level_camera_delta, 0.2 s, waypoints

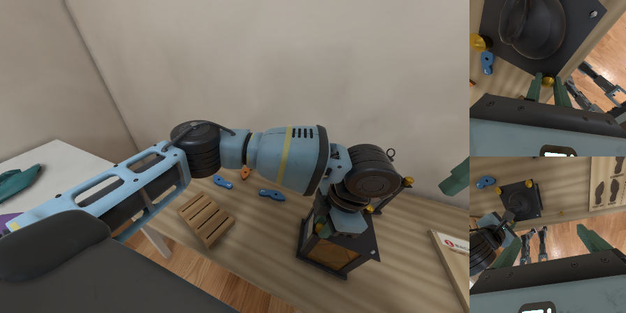R 381 187 128, 0 100 0, 92 0 -39, 110. L 225 401 191, 0 100 0, -10 0 -100, 24. Base. Head 23 40. Camera 592, 0 65 76, 100 0 0

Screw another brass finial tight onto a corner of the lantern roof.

R500500500500500500500 L500501501500500500511 B500500500 E498498
